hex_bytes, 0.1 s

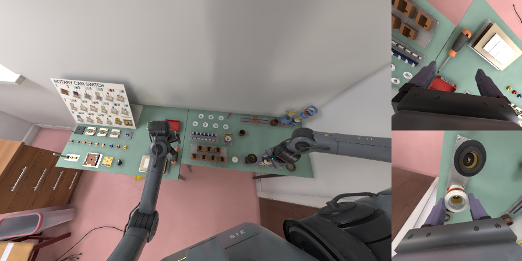R 405 728 132, 14 99 5, -34 0 94, 54. L -144 695 211, 0 100 0, -94 0 -33, 94. Base. Camera 821, 0 92 39, 100 0 0

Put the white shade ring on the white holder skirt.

7FB80180E8108667FE86E800800800800800800000800800800
